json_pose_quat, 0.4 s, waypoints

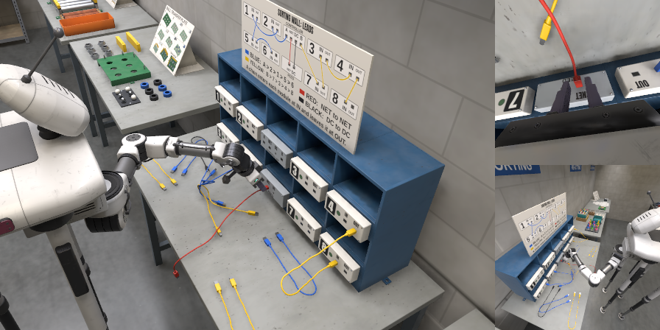R 815 77 97, 51 -1 -86, 1 100 0, 28. Base. Camera 153 -964 1173, 39 68 -62, 87 -50 0
{"arm": {"position": [0.815, 0.077, 0.097], "rotation": [0.263, 0.004, 0.965, -0.002], "gripper": 0.028}, "base": [0.000, 0.000, 0.000]}

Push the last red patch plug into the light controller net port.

{"arm": {"position": [0.714, 0.062, 0.118], "rotation": [0.232, 0.223, 0.945, -0.055], "gripper": 0.032}}
